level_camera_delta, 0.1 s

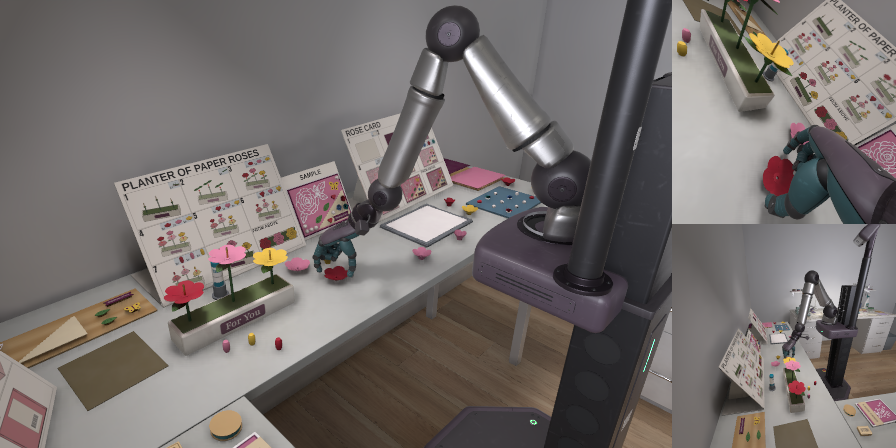R -14 614 999, -1 100 0, -96 -1 28, 41, tips 15 8 124, 15 86 125, 7 43 74, -10 40 66, -21 39 60. Base. Camera 645, -1 44 90, 100 2 0

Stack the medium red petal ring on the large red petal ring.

R500511500500500500499t500500500i500501500m500500500l500500500 B500500500
